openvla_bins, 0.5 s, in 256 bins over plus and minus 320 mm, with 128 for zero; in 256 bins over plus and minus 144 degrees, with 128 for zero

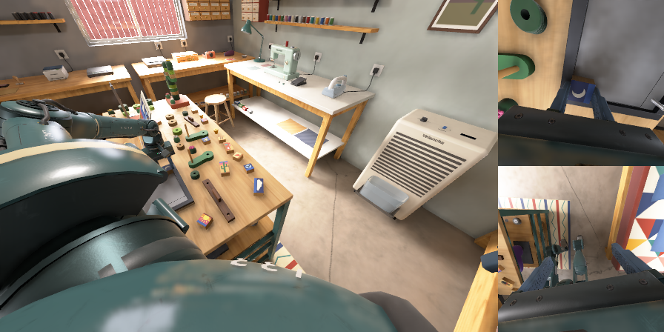R 375 154 194, 0 72 69, 77 44 -46, 110. L -373 11 752, 0 72 69, -82 40 -41, 39. Base. Head 39 44. Camera 564, 0 -72 -69

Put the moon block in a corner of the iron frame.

128 128 128 128 128 128 255 128 123 123 128 128 128 124 128 128 128 128 128
